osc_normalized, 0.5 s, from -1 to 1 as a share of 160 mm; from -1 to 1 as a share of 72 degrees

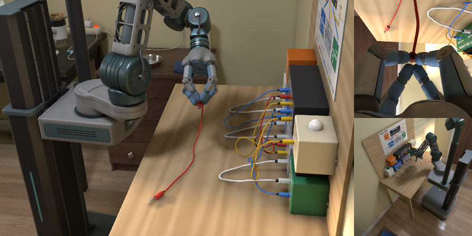R 416 -48 984, 15 -73 -67, 79 -32 53, 11, tips 0 -20 155, 16 0 154, 0 10 151, -10 0 151. Base. Camera 676 -1212 1551, -24 85 -47, 97 25 -5

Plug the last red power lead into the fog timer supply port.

[0.238, 0.367, 0.080, -0.001, 0.001, 0.422, 1.00, 0.000, 0.019, -0.014, -0.028, 0.000, -0.022, 0.000, -0.028, -0.022, 0.028, 0.000, -0.024, 0.000, 0.000, 0.000]
